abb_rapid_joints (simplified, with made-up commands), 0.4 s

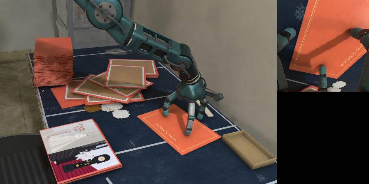R joints 19 36 30 21 -33 146, 562 -142 419, -7 0 -100, -100 -1 7, 121, tips 0 -68 153, 60 34 152, -60 35 152. Torso joints 416. Camera -8 -776 972, 45 75 -48, 87 -49 6
MoveAbsJ [18.5,35.6,30.1,21.1,-32.9,146.4], v10, fine, tool0;
g_MoveTo 121.1;
Set_thumb [0.0,-68.4,152.9];
Set_index [59.7,34.4,152.1];
Set_middle [-60.0,34.7,152.4];
Set_torso [416.2];

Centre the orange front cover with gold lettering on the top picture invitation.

MoveAbsJ [19.0,31.1,39.2,17.9,-38.1,149.9], v100, fine, tool0;
g_MoveTo 92.8;
Set_thumb [0.0,-56.1,152.6];
Set_index [44.2,24.9,152.1];
Set_middle [-46.0,26.3,152.4];
